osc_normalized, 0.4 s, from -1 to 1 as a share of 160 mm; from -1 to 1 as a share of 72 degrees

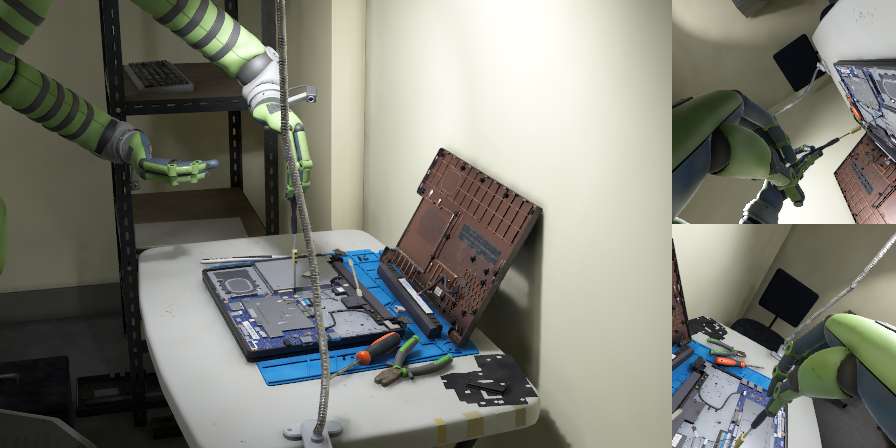R 650 -335 193, 1 -36 -93, 2 -93 36, 1, tips 17 33 146, 24 48 142, 6 50 141. L 532 -168 200, 90 -43 0, 43 90 1, 26, tips 15 -20 147, 23 -62 144, 7 -62 144. Camera 354 -1687 597, 25 92 -31, 97 -26 0

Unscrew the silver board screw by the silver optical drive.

[-0.012, 0.001, 0.000, 0.001, 0.002, 0.225, 1.00, 0.000, 0.000, 0.000, 0.000, 0.000, 0.000, 0.000, 0.000, 0.000, 0.000, 0.000, 0.000, 0.000, 0.000, 0.000, 0.55, 0.000, 0.000, 0.000, 0.000, 0.000, 0.000, 0.000, 0.000, 0.000]
